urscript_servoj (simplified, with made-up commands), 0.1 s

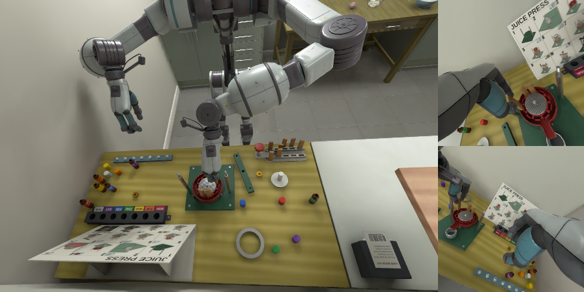R joints 39 68 -17 130 60 -89 43, 540 -351 347, 1 0 -100, 100 0 1, 41, tips 21 27 153, 34 89 154, 9 88 155. L joints 99 22 -106 99 52 -73 91, 707 -61 203, 0 0 -100, -100 -6 0, 5, tips 21 -40 153, 24 -76 155, 9 -55 80. Torso joints 570. Base. Camera 1045 53 899, -55 -11 -82, -2 99 -13
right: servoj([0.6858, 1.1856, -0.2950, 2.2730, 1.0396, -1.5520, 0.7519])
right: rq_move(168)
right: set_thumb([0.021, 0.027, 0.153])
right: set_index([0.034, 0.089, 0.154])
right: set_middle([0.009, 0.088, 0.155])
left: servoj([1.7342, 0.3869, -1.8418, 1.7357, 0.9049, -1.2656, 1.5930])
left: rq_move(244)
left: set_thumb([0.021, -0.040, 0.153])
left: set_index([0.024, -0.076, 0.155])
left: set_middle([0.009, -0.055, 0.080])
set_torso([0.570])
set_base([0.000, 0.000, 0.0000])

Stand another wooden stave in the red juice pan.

right: servoj([0.6844, 1.1852, -0.2956, 2.2724, 1.0393, -1.5511, 0.7520])
right: set_thumb([0.021, 0.028, 0.153])
right: set_index([0.033, 0.089, 0.155])
right: set_middle([0.009, 0.089, 0.155])
left: servoj([1.7096, 0.3844, -1.8570, 1.7275, 0.8741, -1.2474, 1.6077])
left: rq_move(255)
left: set_thumb([0.022, -0.054, 0.149])
left: set_index([0.025, -0.063, 0.150])
left: set_middle([0.009, -0.056, 0.079])
set_base([0.000, 0.000, -0.0001])
